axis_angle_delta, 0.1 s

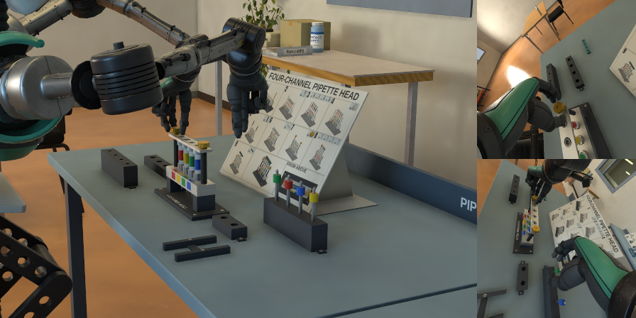R 485 -218 219, 0 1 -100, 51 86 1, 37, tips 15 20 125, 24 73 126, 6 72 125, -10 40 66, -21 39 59. L 469 82 165, 1 0 -100, 16 -99 0, 34, tips 15 -22 124, 23 -71 125, 6 -71 126, -10 -40 66, -22 -39 60. Base. Camera -206 -1621 548, 43 87 -24, 90 -44 0

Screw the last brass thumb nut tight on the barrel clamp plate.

right thumb: 0.0 0.0 0.0; index: 0.0 0.0 0.0; middle: 0.0 0.0 0.0; ring: 0.0 0.0 0.0; little: 0.0 0.0 0.0
left gripper: 2.6; thumb: 0.0 -0.6 0.0; index: 0.0 0.6 0.0; middle: 0.0 0.6 0.0; ring: 0.0 0.0 0.0; little: 0.0 0.0 0.0
base: 0.0 0.0 0.0
